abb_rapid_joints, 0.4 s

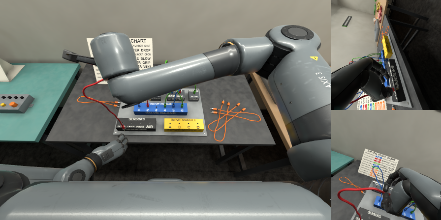R joints 88 30 -76 122 48 -87 124, 453 168 385, 4 35 -94, 100 -10 1, 0, tips 18 35 108, 24 52 109, 6 45 63, -14 43 56. L joints 45 94 -123 134 -73 -46 79, 309 218 133, 64 22 -73, -38 92 -5, 24, tips 17 -26 124, 25 -67 125, 6 -67 125, -14 -68 121. Torso joints 773. Base. Head 0 57. Camera 120 0 714, 54 0 -84, 0 -100 0
T_ROB_R: MoveAbsJ [87.6,30.2,-76.0,122.0,47.6,-87.1,123.8], vmax, fine, tool0;
T_ROB_R: g_MoveTo 0.0;
T_ROB_R: Set_thumb [17.7,35.4,108.0];
T_ROB_R: Set_index [24.3,51.6,109.4];
T_ROB_R: Set_middle [5.6,45.2,63.3];
T_ROB_R: Set_ring [-13.5,42.6,56.2];
T_ROB_L: MoveAbsJ [45.4,94.5,-123.4,133.9,-73.3,-46.4,79.3], vmax, fine, tool0;
T_ROB_L: g_MoveTo 24.4;
T_ROB_L: Set_thumb [17.0,-26.4,123.7];
T_ROB_L: Set_index [25.4,-67.2,124.5];
T_ROB_L: Set_middle [5.6,-67.4,124.8];
T_ROB_L: Set_ring [-14.4,-67.8,121.2];
Set_torso [773.3];
Set_base [0.0,0.0,0.0];
Set_head [0.0,57.3];

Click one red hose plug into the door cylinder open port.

T_ROB_R: MoveAbsJ [87.3,30.4,-76.1,119.3,47.0,-85.2,121.6], vmax, fine, tool0;
T_ROB_R: Set_thumb [18.6,42.7,104.1];
T_ROB_R: Set_index [23.4,45.1,105.7];
T_ROB_R: Set_middle [5.6,45.2,63.2];
T_ROB_R: Set_ring [-13.4,42.1,56.7];
T_ROB_L: MoveAbsJ [48.2,94.4,-120.2,133.1,-68.7,-42.3,79.1], vmax, fine, tool0;
T_ROB_L: g_MoveTo 24.2;
T_ROB_L: Set_thumb [16.5,-26.7,123.2];
T_ROB_L: Set_index [24.9,-67.5,124.6];
T_ROB_L: Set_middle [5.6,-67.5,124.8];
T_ROB_L: Set_ring [-14.0,-67.8,121.3];
